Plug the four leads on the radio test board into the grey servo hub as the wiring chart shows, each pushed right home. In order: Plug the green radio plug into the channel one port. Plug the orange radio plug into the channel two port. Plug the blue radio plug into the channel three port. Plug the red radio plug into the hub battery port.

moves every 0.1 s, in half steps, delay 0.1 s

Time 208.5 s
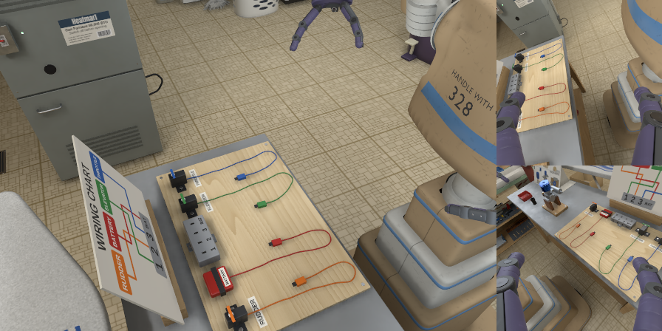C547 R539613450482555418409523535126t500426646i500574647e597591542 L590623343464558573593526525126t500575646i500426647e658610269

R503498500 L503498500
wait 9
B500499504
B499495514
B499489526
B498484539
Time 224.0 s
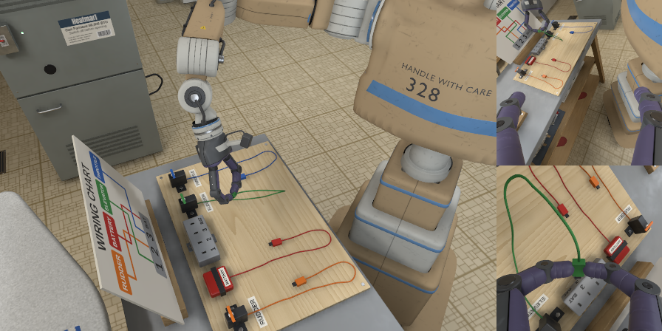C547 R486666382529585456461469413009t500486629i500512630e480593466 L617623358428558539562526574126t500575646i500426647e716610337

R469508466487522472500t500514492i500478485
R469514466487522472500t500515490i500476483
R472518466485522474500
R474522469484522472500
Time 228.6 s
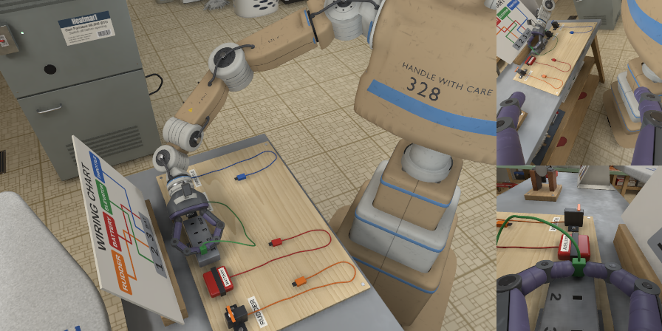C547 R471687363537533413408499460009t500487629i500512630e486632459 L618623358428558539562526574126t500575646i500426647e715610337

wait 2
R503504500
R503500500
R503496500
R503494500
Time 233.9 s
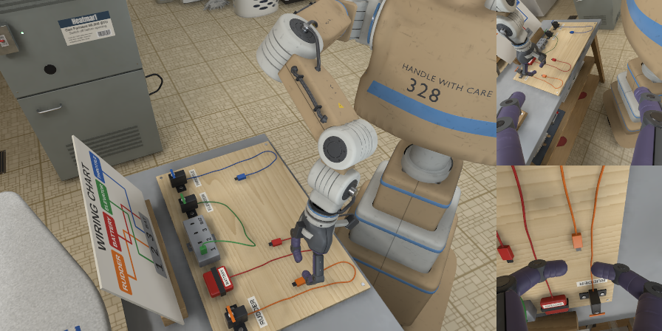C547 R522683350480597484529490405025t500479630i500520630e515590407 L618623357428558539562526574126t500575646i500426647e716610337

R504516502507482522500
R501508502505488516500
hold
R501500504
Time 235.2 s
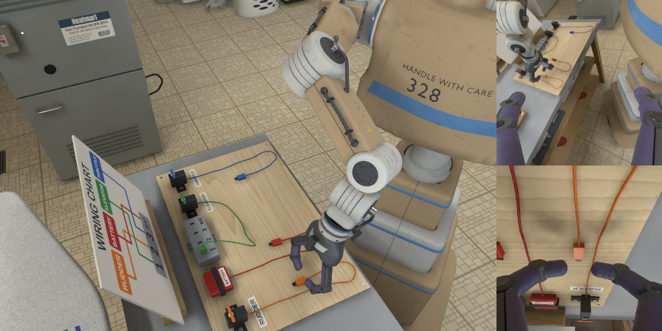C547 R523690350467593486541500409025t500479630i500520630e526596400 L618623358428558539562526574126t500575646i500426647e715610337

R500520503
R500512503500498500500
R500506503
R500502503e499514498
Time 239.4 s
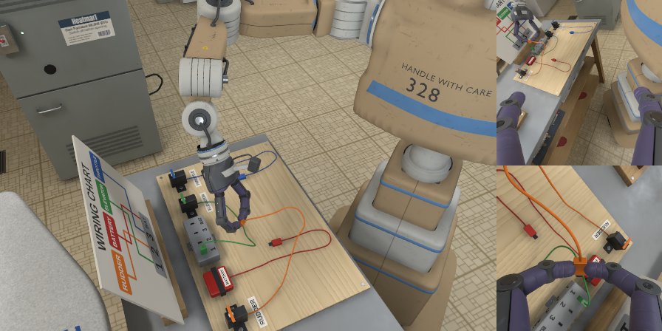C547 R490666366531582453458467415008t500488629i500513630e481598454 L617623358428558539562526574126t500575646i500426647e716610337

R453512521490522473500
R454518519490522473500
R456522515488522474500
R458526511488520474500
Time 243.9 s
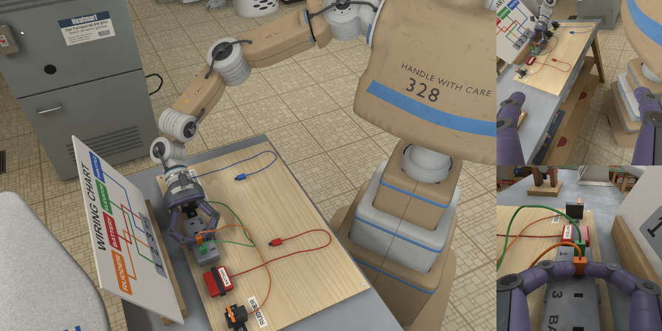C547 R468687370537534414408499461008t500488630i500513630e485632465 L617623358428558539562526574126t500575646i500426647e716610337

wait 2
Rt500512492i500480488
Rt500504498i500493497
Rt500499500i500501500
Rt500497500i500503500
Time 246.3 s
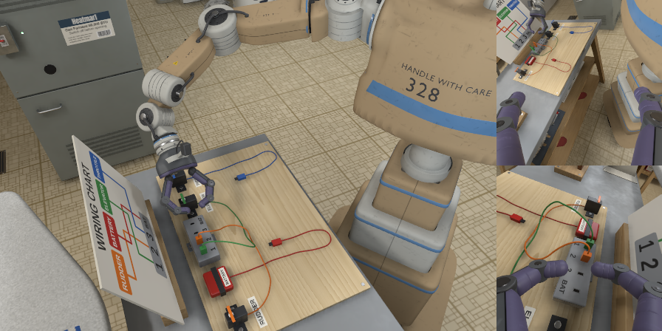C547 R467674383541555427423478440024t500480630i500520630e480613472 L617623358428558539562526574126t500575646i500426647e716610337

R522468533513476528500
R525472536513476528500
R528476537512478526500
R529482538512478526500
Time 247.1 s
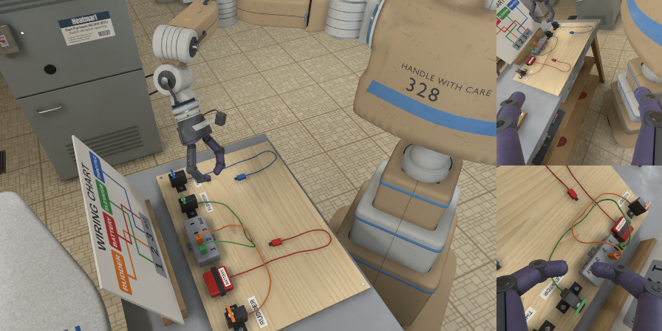C547 R477666399532581452459466416024t500480630i500520630e481601482 L617623358428558539562526574126t500575646i500426647e716610337

R526506541512478526500 Le499498498
R526510541512478526500e503496510
R524514539512478526500e503494510
R523514538513478528500
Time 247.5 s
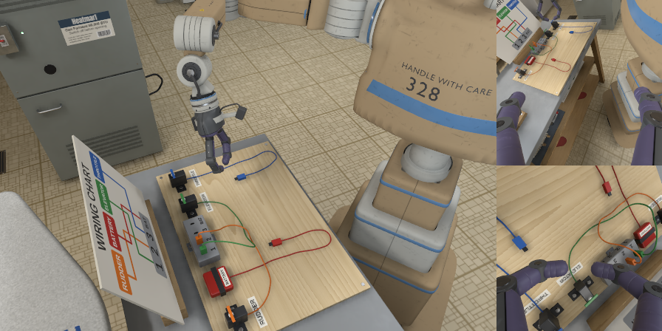C547 R482668409521591463480467408024t500480630i500520630e482600486 L617623358429558539562526574126t500575646i500426647e716610337

R523520538512480526500
R522522536510480527500
R519526536510478527500
R517530532512478526500
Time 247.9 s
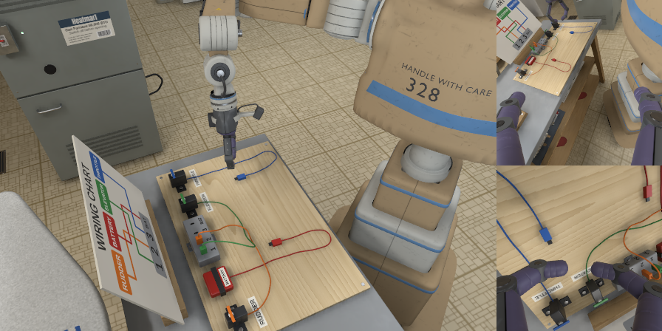C547 R486673417506596473502473404024t500480630i500520630e482600488 L617623358428558539562526574126t500575646i500426647e716610337

R517534530513478528500
R515534524512480529500
R513532518510480527500
R510528513510478527500
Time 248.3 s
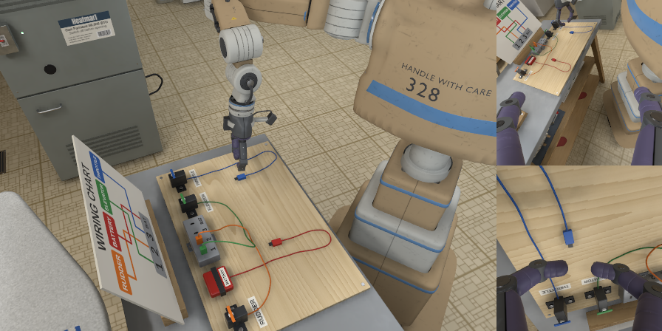C547 R489681423489598481522484404024t500480630i500520630e481601485 L617623358428558539562526574126t500575646i500426647e716610337

R505522506509480526500e491488439
R505516504508484521500e494482439
R504506502506488515500
R501502502503494508500
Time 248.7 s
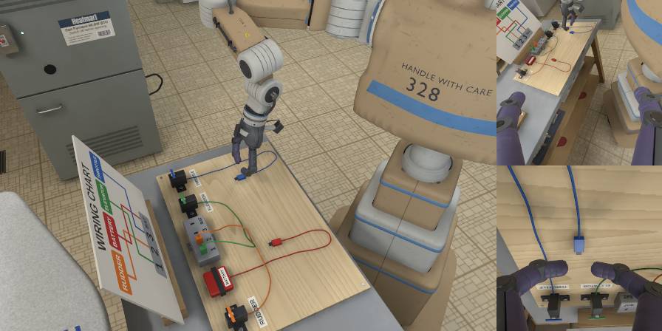C547 R490686425474595485539497408024t500480630i500520630e480599474 L617623358428558539562526574126t500575646i500426647e716610337

R501498502
hold
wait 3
R501498502
R500498503
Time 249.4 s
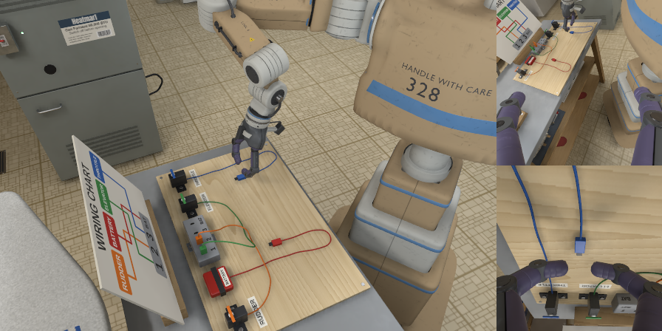C547 R490687425471595486541499409024t500480630i500520630e480599471 L617623358428558539562526574126t500575646i500426647e716610337

hold
hold
hold
R501508502501500502500
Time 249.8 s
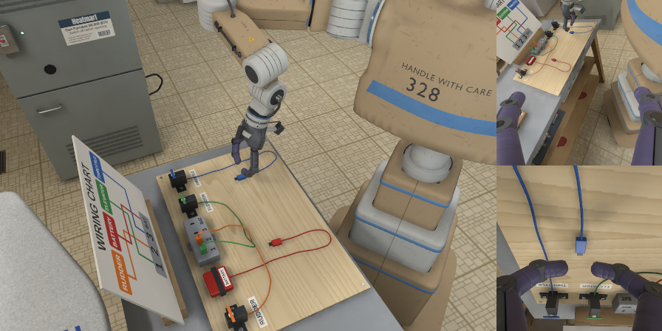C547 R489687425471595486541499409024t500480630i500520630e480599471 L617623358428558539562526574126t500575646i500426647e716610337

R501518502
R502524499500502500500
R503528500500502500500
R501526502
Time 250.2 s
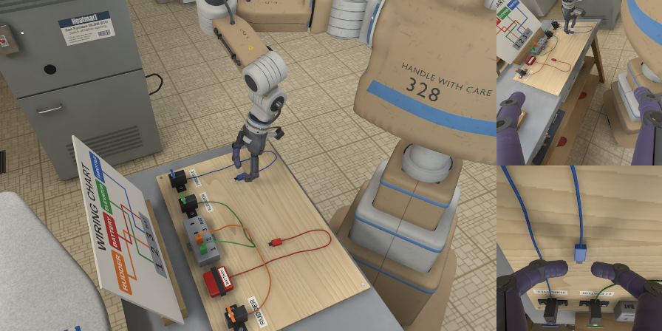C547 R490691425470595487540500408024t500480630i500520630e479601469 L617623358428558539562526574126t500575646i500426647e716610337

R501520502
R501512502500502500500
R501506502
hold
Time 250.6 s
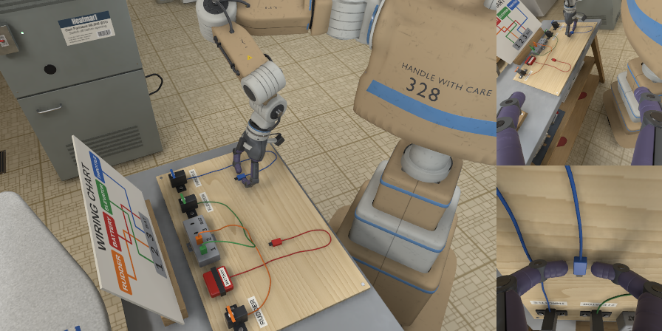C547 R490696425470595488539501408024t500480630i500520630e479604467 L617623358428558539562526574126t500575646i500426647e716610337

hold
Rt500504500i500496500
hold
Rt500504500i500496500
Ri500496501
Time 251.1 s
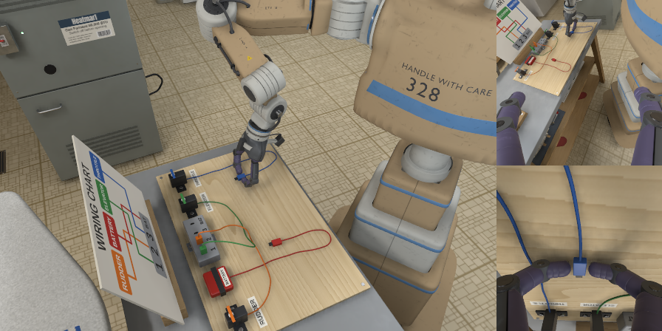C547 R490696425470595488539501408017t500483630i500517630e479604467 L617623358428558539562526574126t500575646i500426647e716610337

Rt500502501i500496501
Rt500503501i500496501
Rt500503500i500495500
Rt500501498i500495497
Rt500507494i500486491
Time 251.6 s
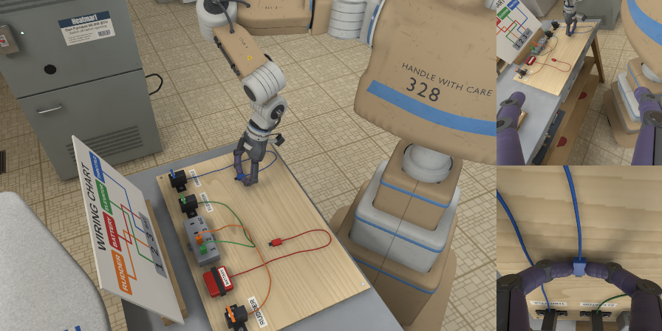C547 R490696425470595488539500408011t500486630i500513631e479604467 L617623358428558539562526574126t500575646i500426647e716610337

Rt500513490i500478484
Rt500511494i500483490
Rt500507497i500488494
Rt500505497i500491495
Rt500505497
hold
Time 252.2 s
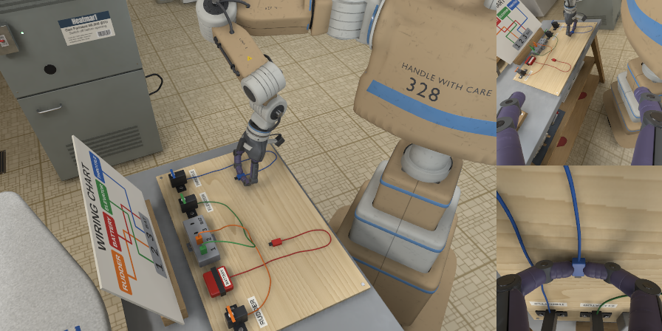C547 R490696425470595488539500408009t500486629i500512630e479604467 L617623358428558539562526574126t500575646i500426647e716610337

R501494502t500507497i500489494
R501488502
R500476500498502497500
R499462498497506492500
R496454498494512485500
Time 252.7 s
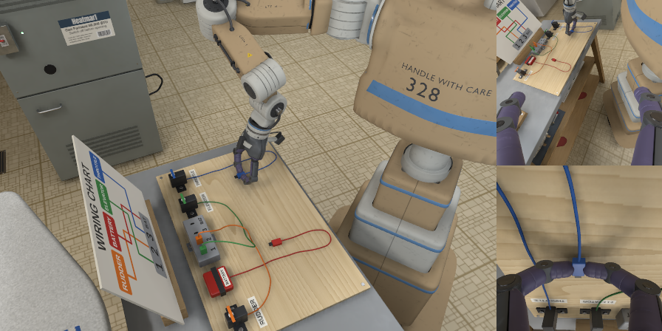C547 R490694425471595487539499408009t500486629i500512630e479603469 L617623358428558539562526574126t500575646i500426647e716610337

R492450493490518477500
R492450489490520473500t500509496i500486493
R491452484490520473500t500510494i500484490
R488452481490520473500t500509495i500484491
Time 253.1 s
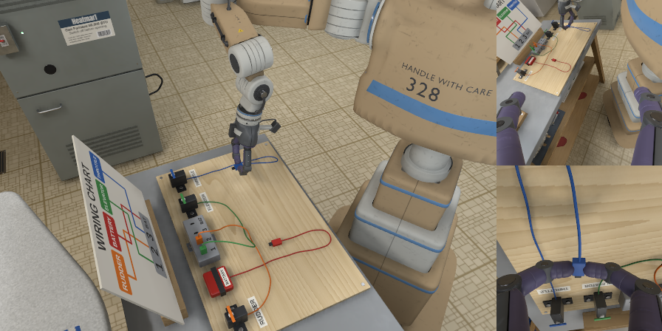C547 R489684423484597484527488404009t500487629i500512630e481600480 L617623358428558539562526574126t500575646i500426647e716610337

R488456477490520473500t500508496i500487493
R485460474488522471500t500507497i500488494
R483464470488522471500
R483468468490520473500
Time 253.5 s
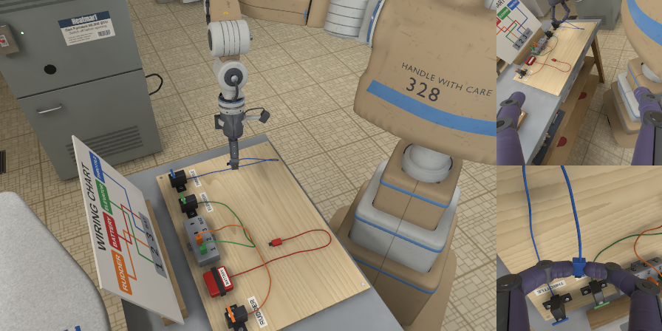C547 R486674418502597477507477403009t500487629i500512630e482599486 L617623358428558539562526574126t500575646i500426647e716610337

R481472464490520473500
R480476463488520474500i500488493
R480480463488522474500t500508495i500487492e498492487
R480486460488522474500t500509494i500484490
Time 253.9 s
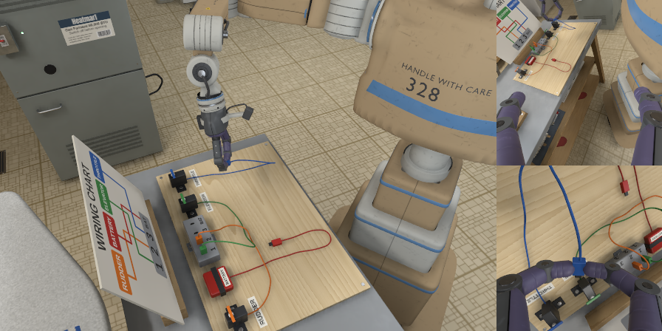C547 R482668409518593467486470406009t500487630i500512630e481598484 L617623358428558539562526574126t500575646i500426647e716610337

R479488458487520472500t500511493i500482488
R479494458488520471500t500512492i500480486
R479498458488522474500t500514491i500478484
R480504460488522474500t500515490i500476482
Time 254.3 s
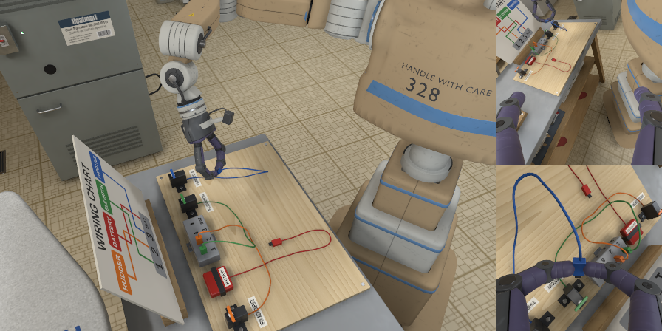C547 R477666399531584456464467412008t500487629i500512630e481598479 L617623358428558539562526574126t500575646i500426647e716610337

R480508460488520474500
R478512461488520474500
R480516463488522474500
R481520464488522474500
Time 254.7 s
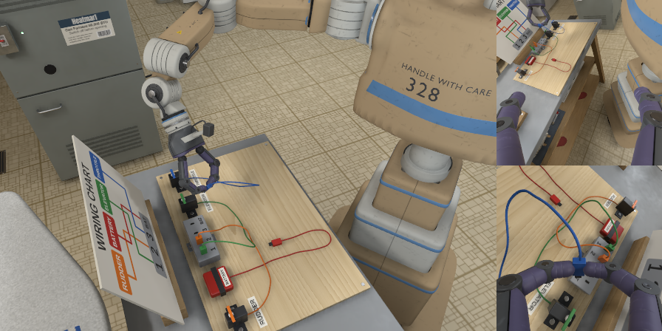C547 R472668390540573444445470422008t500487629i500512630e480602473 L617623358428558539562526574126t500575646i500426647e716610337

R482524466488522474500
R483528468487522472500
R487528472487522472500
R489528478488522474500
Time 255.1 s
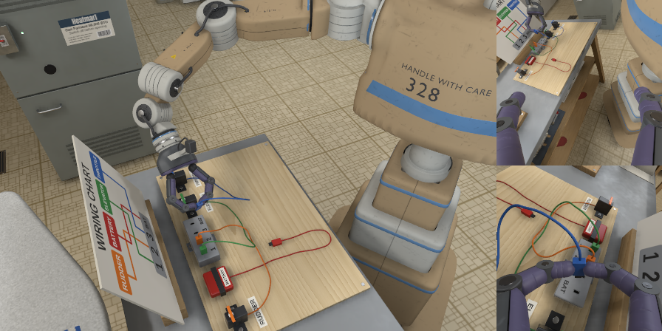C547 R468674381544559432428478435008t500487629i500512630e480610467 L617623358428558539562526574126t500575646i500426647e716610337

R492528483488522474500
R494524489488522474500
R498520494487524472500
R499514496489520476500
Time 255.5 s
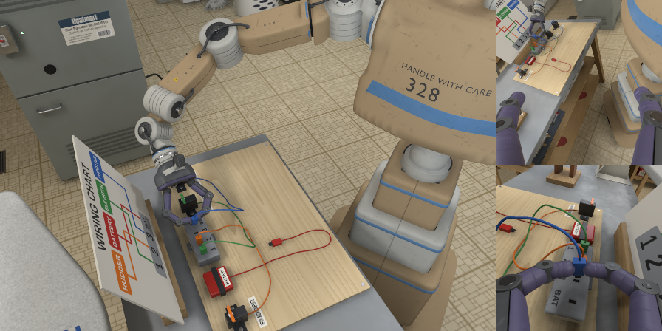C547 R466680377543544421415489448008t500487629i500512630e481621466 L617623358428558539562526574126t500575646i500426647e716610337

R499508498491516482500
R500504500494510489500t500514491i500478484
Rt500510494i500482489
R503496500499502498500t500507496i500488493
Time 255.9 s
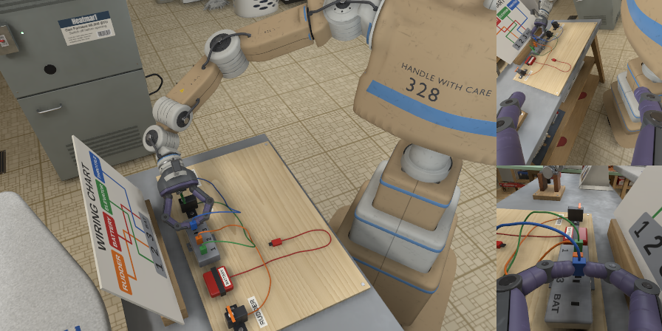C547 R465682376538533414409499459008t500487629i500512630e484629468 L617623358428558539562526574126t500575646i500426647e716610337

hold
hold
R504498502497500500500t500507496
R504504502496500498500
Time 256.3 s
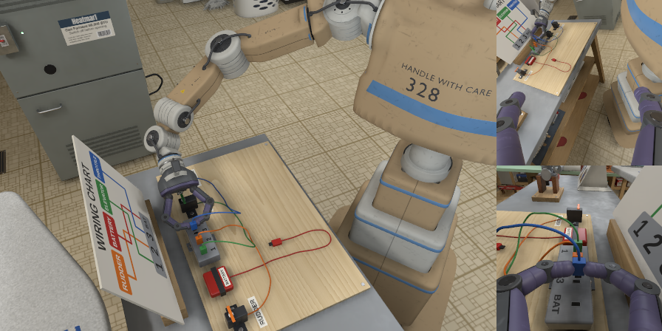C547 R465682376538532413408500460009t500487629i500512630e484629469 L617623358428558539562526574126t500575646i500426647e716610337

R504506502
R504508502
R501510502
R501510502
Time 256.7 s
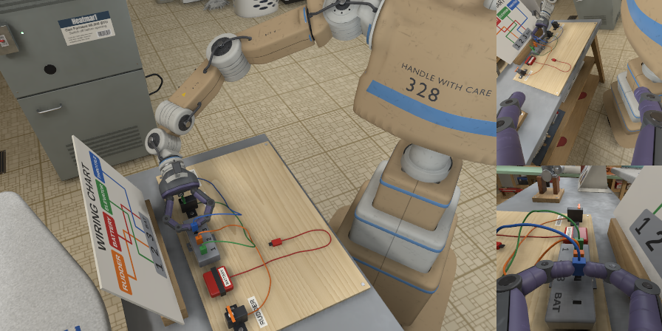C547 R465684376538530413408500460009t500487629i500512630e484631468 L617623358428558539562526574126t500575646i500426647e716610337

R503508500
R504510502500500500500i500487492
R501508502t500509495i500484490
R503506500t500511494i500482489
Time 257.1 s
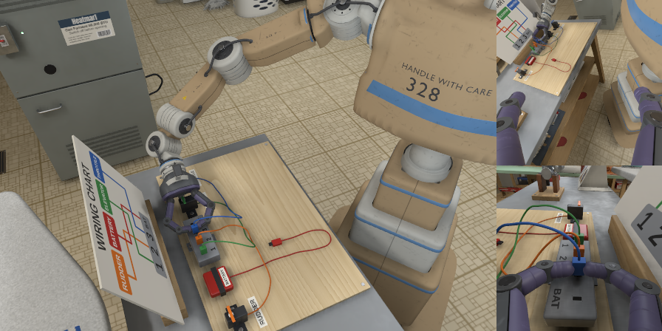C547 R465686376538530413408500460009t500486629i500512630e485632466 L617623358428558539562526574126t500575646i500426647e716610337

R503506500t500513493i500480487
Rt500514492i500478485
R503506500t500516490i500476482
R503504500
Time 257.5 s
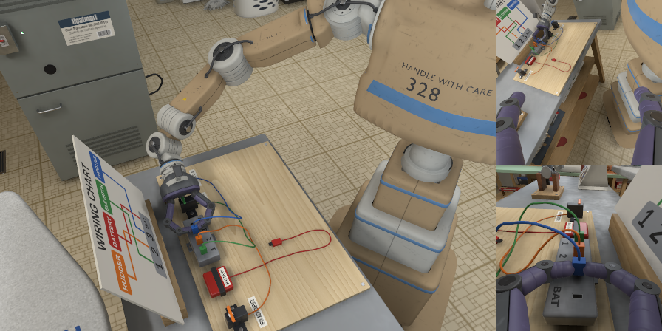C547 R465687376538530413408500460009t500487629i500512630e485633466 L617623358428558539562526574126t500575646i500426647e716610337

R503504500
R503504500
R503506500
R503508500
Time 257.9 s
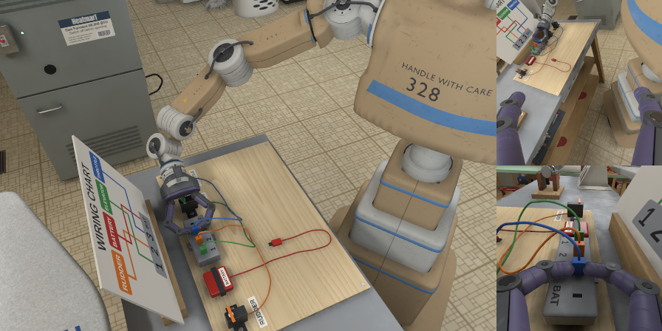C547 R465687376538530413408500460009t500487629i500512630e485633465 L617623358428558539562526574126t500575646i500426647e716610337

hold
hold
hold
hold
